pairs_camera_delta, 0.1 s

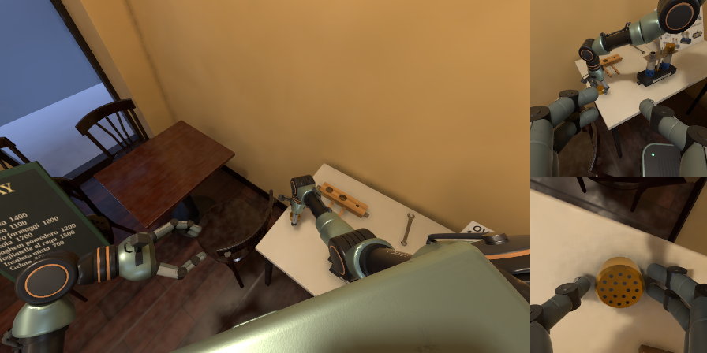R 133 173 950, 0 60 80, 26 -77 58, 58, tips 0 -38 145, 12 37 147, -12 37 147. L -156 152 488, 80 -3 60, 37 80 -47, 42, tips 0 30 146, 12 -29 147, -12 -29 147. Base. Head -18 53. Camera 884, 0 -60 -80

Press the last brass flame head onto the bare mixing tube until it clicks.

R: position x=+0 y=+0 z=+0 rotation rx=+0.1 ry=+0.0 rz=+0.0 grip=-7 thumb thumb_x=+0 thumb_y=+5 thumb_z=+0 index index_x=+0 index_y=-5 index_z=+0 middle middle_x=+0 middle_y=-5 middle_z=+0 | L: position x=+0 y=+0 z=+0 rotation rx=-0.1 ry=+0.0 rz=+0.0 grip=+1 thumb thumb_x=+0 thumb_y=+0 thumb_z=+0 index index_x=+0 index_y=+0 index_z=+0 middle middle_x=+0 middle_y=+0 middle_z=+0 | base forward=+0 left=+0 turn_left=+0.0
